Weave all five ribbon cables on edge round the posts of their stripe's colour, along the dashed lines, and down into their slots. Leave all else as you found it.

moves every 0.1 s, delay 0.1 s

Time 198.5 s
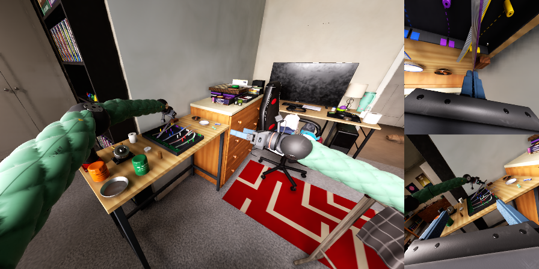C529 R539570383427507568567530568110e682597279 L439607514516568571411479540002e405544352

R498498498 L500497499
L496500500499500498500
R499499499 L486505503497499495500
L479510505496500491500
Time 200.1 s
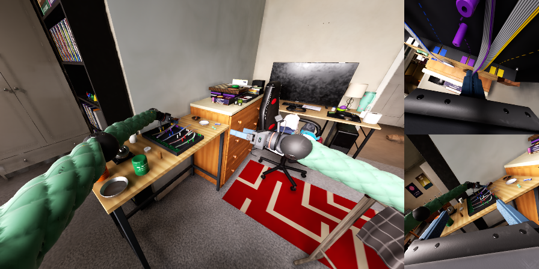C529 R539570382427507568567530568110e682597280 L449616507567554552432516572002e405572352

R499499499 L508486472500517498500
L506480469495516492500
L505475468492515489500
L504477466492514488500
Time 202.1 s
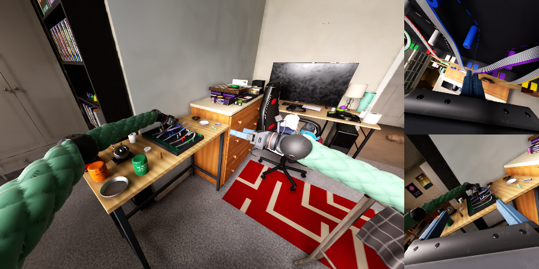C529 R539570383427507568567530568110e682597280 L458616494570555545438516577002e388571347

L486498522504484511500e521481508
L485499518503485512500
L487497514502490508500
L491499509501496504500
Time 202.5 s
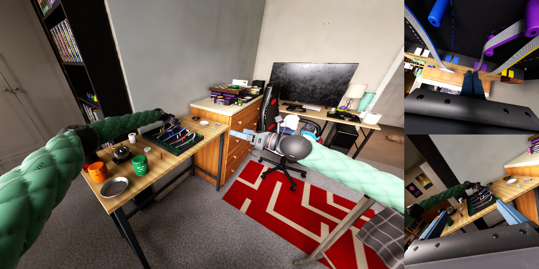C529 R539570383427507568567530568110e682598279 L452617503550561561422502563002e391562348

L493499505
L497499501
hold
hold
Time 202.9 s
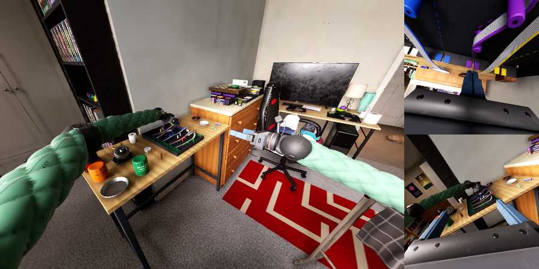C529 R539570383427507568567530568110e682598279 L450618506548562562421500561002e394562349

hold
hold
hold
hold
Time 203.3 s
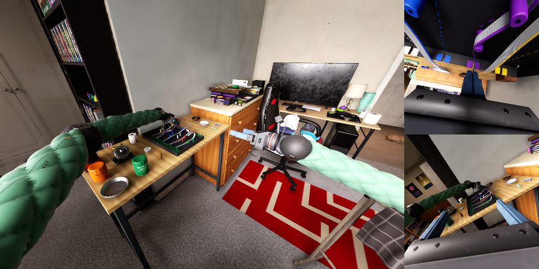C529 R539570383427507568567530568110e682598279 L450617506548562562421500561002e394562349

L501497498
hold
hold
L500497499
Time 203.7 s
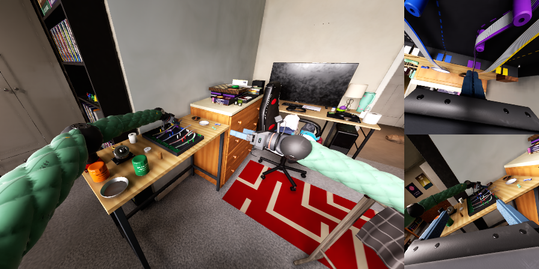C529 R539570383427507568567530568110e682598279 L451617506548562562421500561002e394561349

hold
hold
L500498498501499500490
L500500498
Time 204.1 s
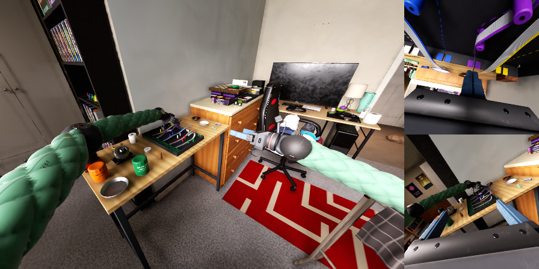C529 R539570383427507568567530568110e682598279 L451617506548562562421500561002e394561349

L500502498500500500500
L500504499499500501500
L500505499498499502500
L501505501496497503500
